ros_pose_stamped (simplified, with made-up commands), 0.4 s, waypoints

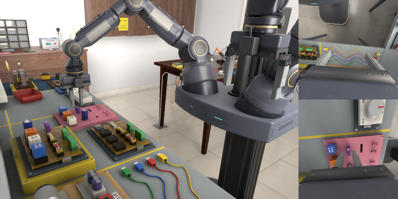R 558 -368 61, 0 0 -100, -100 2 0, 26. L 361 255 265, 0 0 -100, 0 100 0, 110. Base. Camera 855 522 414, -57 -75 -35, -80 60 3
right_pose: {position: {x: 0.5576, y: -0.3678, z: 0.0609}, orientation: {x: -0.701, y: 0.713, z: 0.000, w: 0.002}}
right_gripper: {position: 0.0255}
left_pose: {position: {x: 0.3612, y: 0.2550, z: 0.2650}, orientation: {x: 0.000, y: -1.000, z: -0.001, w: 0.001}}
left_gripper: {position: 0.1100}
base: {forward: 0.0000, left: 0.0000, turn_left: 0.000}

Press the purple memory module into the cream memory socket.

right_pose: {position: {x: 0.5565, y: -0.3664, z: 0.0512}, orientation: {x: -0.701, y: 0.713, z: 0.000, w: 0.002}}
base: {forward: -0.0002, left: 0.0001, turn_left: 0.000}
